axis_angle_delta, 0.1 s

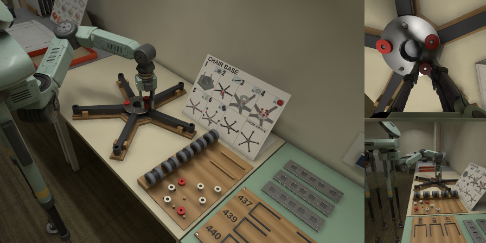R 631 -108 80, -1 0 -100, 92 -39 0, 26. Base. Camera 40 -884 828, 55 51 -66, 72 -70 6

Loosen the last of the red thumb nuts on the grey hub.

position: -0.1 0.1 0.0; rotation: 0.01 -0.01 1.00 26.5; gripper: 3.6
base: 0.0 0.0 0.0
